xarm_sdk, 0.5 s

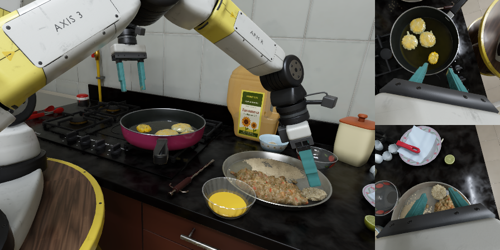R 787 -64 930, 33 -28 -90, -64 -77 0, 66. L 407 397 1064, 7 -25 -97, -97 -25 0, 58. Camera 306 -454 1229, 32 89 -33, 94 -33 5
right.set_servo_cartesian([786.5, -63.9, 929.6, 179.9, -25.6, -39.9])
right.set_gripper_position(510)
left.set_servo_cartesian([407.4, 397.0, 1064.1, -179.7, -15.2, -75.6])
left.set_gripper_position(450)

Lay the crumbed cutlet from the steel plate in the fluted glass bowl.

right.set_servo_cartesian([792.1, -69.6, 892.1, 180.0, -25.6, -40.7])
left.set_servo_cartesian([407.3, 397.1, 1064.1, -179.7, -15.1, -75.6])
left.set_gripper_position(454)
